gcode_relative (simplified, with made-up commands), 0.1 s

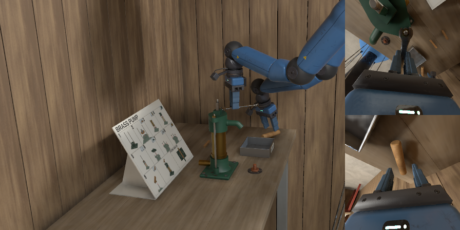R 464 -420 844, -20 -28 -94, 82 -57 -1, 52. L 556 -80 1037, 2 -2 -100, 54 -84 3, 14. Base. Camera 139 1584 1497, 37 -89 -27, -93 -37 -6

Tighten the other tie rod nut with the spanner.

T2 G91 G1 X-0.7 Y1.5 Z0.1 A0.1 B0.0 C-1.8 S0.0
M100 (base) -0.3 0.1 0.0
